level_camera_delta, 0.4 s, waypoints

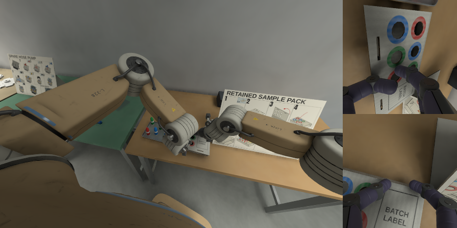R 171 525 361, 4 86 50, 100 0 -8, 27, tips 0 -21 145, 0 22 146. L 81 519 315, 29 82 50, 13 -55 83, 0, tips 0 0 146, 0 -11 109. Base. Camera 577, 0 71 70, 100 0 0

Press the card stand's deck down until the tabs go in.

R502504501500500499503t500498502i500500500 L501500501500500500501t500500500i500500500 B500500500
